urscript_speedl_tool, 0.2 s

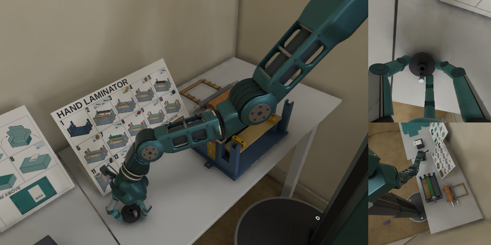R -187 668 394, -4 100 1, 88 3 47, 47, tips 0 -53 153, 19 11 157, -18 10 157. Base. Camera 695, -5 66 75, 100 7 0

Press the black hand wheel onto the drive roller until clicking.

speedl(in_tool([0.059, -0.019, -0.075, 0.16, 0.45, -0.80]), a=5)
rq_move(199)
set_thumb([0.000, -0.044, 0.002])
set_index([-0.009, -0.001, -0.003])
set_middle([0.004, 0.006, 0.001])
set_base([0.000, 0.000, 0.00])
